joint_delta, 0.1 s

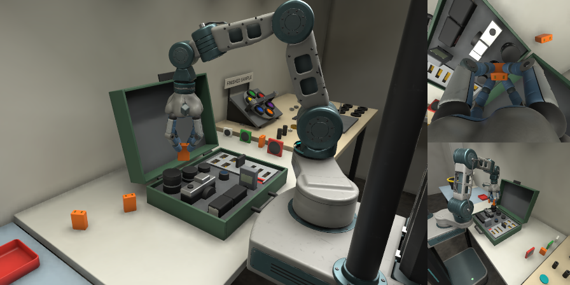R joints 60 -82 14 102 -1 64 26, 486 -3 189, 0 0 -100, 100 -6 0, 29, tips 0 -24 157, 24 0 157, 0 24 157, -24 0 157. Torso joints 588. Base. Camera -92 680 563, 53 -76 -38, -81 -58 4

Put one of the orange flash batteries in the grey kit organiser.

R527528499502508503342486t500510496i486500493m500486493r516500493 B500500500
